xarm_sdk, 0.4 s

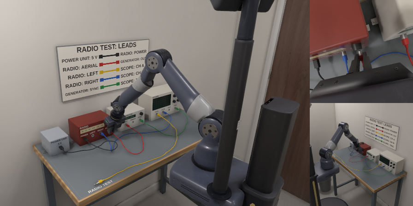R 658 55 50, 42 -6 -90, -13 -99 0, 13. Base. Camera -333 875 744, 59 -72 -37, -76 -65 4
arm.set_servo_cartesian([657.6, 54.9, 49.7, 179.9, -25.3, -7.6])
arm.set_gripper_position(98)
base.move(0.0, 0.0, 0.0)

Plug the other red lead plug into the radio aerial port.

arm.set_servo_cartesian([670.7, 52.8, 50.4, 179.9, -26.1, -7.6])
arm.set_gripper_position(51)
